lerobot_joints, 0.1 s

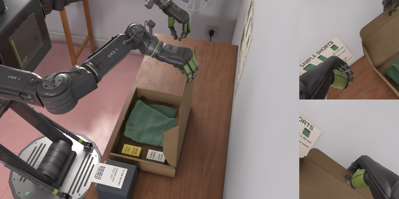R joints 96 11 -87 76 35 -70 73, 674 17 341, 45 0 -90, 89 1 45, 0, tips 15 39 124, 20 52 124, 4 52 125, -12 53 122, -28 56 110. L joints 72 54 -53 94 63 -74 31, 589 287 284, 8 -8 -99, -99 8 -8, 4, tips 15 -37 124, 21 -56 125, 4 -57 125, -12 -57 122, -28 -59 109. Torso joints 411. Base. Camera 734 -757 1041, -17 66 -73, 97 25 0
{"right_j1.pos": 95.6, "right_j2.pos": 10.9, "right_j3.pos": -86.7, "right_j4.pos": 76.3, "right_j5.pos": 34.9, "right_j6.pos": -70.4, "right_j7.pos": 73.0, "right_grip.pos": 0, "right_thumb_x.pos": 15.1, "right_thumb_y.pos": 39.4, "right_thumb_z.pos": 123.8, "right_index_x.pos": 19.6, "right_index_y.pos": 52.2, "right_index_z.pos": 124.3, "right_middle_x.pos": 4.2, "right_middle_y.pos": 52.4, "right_middle_z.pos": 124.7, "right_ring_x.pos": -12.3, "right_ring_y.pos": 52.7, "right_ring_z.pos": 122.2, "right_little_x.pos": -28.3, "right_little_y.pos": 56.2, "right_little_z.pos": 109.8, "left_j1.pos": 72.3, "left_j2.pos": 53.6, "left_j3.pos": -53.3, "left_j4.pos": 94.0, "left_j5.pos": 63.1, "left_j6.pos": -74.0, "left_j7.pos": 30.7, "left_grip.pos": 4, "left_thumb_x.pos": 15.1, "left_thumb_y.pos": -37.5, "left_thumb_z.pos": 124.4, "left_index_x.pos": 21.0, "left_index_y.pos": -56.2, "left_index_z.pos": 125.2, "left_middle_x.pos": 3.7, "left_middle_y.pos": -56.6, "left_middle_z.pos": 125.0, "left_ring_x.pos": -12.3, "left_ring_y.pos": -57.0, "left_ring_z.pos": 121.8, "left_little_x.pos": -27.7, "left_little_y.pos": -58.8, "left_little_z.pos": 109.0, "t1.pos": 411.2, "forward.pos": 0.0, "left.pos": 0.0, "turn_left.pos": 0.0}

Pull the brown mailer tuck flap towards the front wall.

{"right_j1.pos": 93.7, "right_j2.pos": 12.5, "right_j3.pos": -88.6, "right_j4.pos": 82.0, "right_j5.pos": 25.9, "right_j6.pos": -71.4, "right_j7.pos": 80.2, "right_grip.pos": 0, "right_thumb_x.pos": 18.1, "right_thumb_y.pos": 65.6, "right_thumb_z.pos": 111.5, "right_index_x.pos": 19.6, "right_index_y.pos": 40.0, "right_index_z.pos": 118.7, "right_middle_x.pos": 4.9, "right_middle_y.pos": 46.3, "right_middle_z.pos": 121.8, "right_ring_x.pos": -11.5, "right_ring_y.pos": 47.4, "right_ring_z.pos": 120.0, "right_little_x.pos": -27.2, "right_little_y.pos": 52.7, "right_little_z.pos": 108.8, "left_j1.pos": 72.3, "left_j2.pos": 53.6, "left_j3.pos": -53.4, "left_j4.pos": 93.8, "left_j5.pos": 63.1, "left_j6.pos": -74.0, "left_j7.pos": 30.6, "left_grip.pos": 4, "left_thumb_x.pos": 15.2, "left_thumb_y.pos": -37.7, "left_thumb_z.pos": 123.8, "left_index_x.pos": 21.7, "left_index_y.pos": -56.5, "left_index_z.pos": 125.4, "left_middle_x.pos": 3.9, "left_middle_y.pos": -57.4, "left_middle_z.pos": 125.3, "left_ring_x.pos": -12.3, "left_ring_y.pos": -56.9, "left_ring_z.pos": 121.8, "left_little_x.pos": -27.6, "left_little_y.pos": -58.8, "left_little_z.pos": 109.0, "t1.pos": 410.9, "forward.pos": -0.2, "left.pos": 0.0, "turn_left.pos": 0.0}
